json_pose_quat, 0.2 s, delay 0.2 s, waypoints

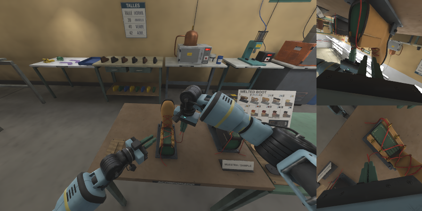R 530 -96 180, 0 1 -100, 48 88 1, 1. L 475 60 158, 73 -68 -9, 68 73 1, 13. Base. Camera 149 6 614, 80 6 -60, 7 -100 0
{"right": {"position": [0.530, -0.096, 0.180], "rotation": [0.001, 0.248, 0.969, 0.006], "gripper": 0.001}, "left": {"position": [0.475, 0.060, 0.158], "rotation": [0.629, 0.274, 0.687, -0.241], "gripper": 0.013}, "base": [0.000, 0.000, 0.000]}

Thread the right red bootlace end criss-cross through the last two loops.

{"right": {"position": [0.556, -0.012, 0.180], "rotation": [0.002, 0.317, 0.948, 0.005]}, "left": {"position": [0.486, 0.051, 0.154], "rotation": [0.629, 0.275, 0.686, -0.240]}, "base": [0.000, 0.001, 0.000]}
